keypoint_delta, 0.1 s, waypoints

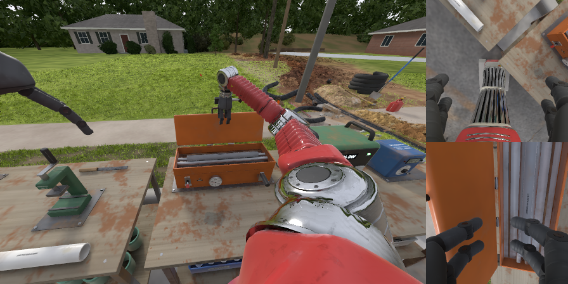R 58 334 731, -2 97 25, 9 25 -96, 37, tips 18 -27 146, 18 27 146, -18 27 146, -18 -27 147. L -334 147 224, 0 100 0, 63 0 77, 126, tips 18 74 147, 18 -74 147, -18 -74 147, -18 74 147. Camera 713, 0 55 83, 100 0 0

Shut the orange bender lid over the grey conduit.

R498459513498481534498499531t500500500i500500500m500500500r500500499 L500500500
